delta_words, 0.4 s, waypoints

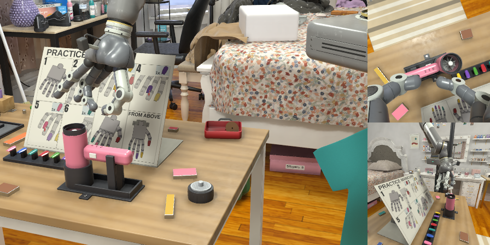R -201 366 1059, -26 92 -28, -73 0 68, 26, tips 0 -26 158, 30 125 157, 0 23 161, -30 125 157. Base. Camera 558, -1 35 94, 100 2 0

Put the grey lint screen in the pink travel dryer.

R right 160 down 20 near 35 tipnear 2 ccw 18 tipleft 1 open 1t500499500i500501500m500500500r500500500 B500500500
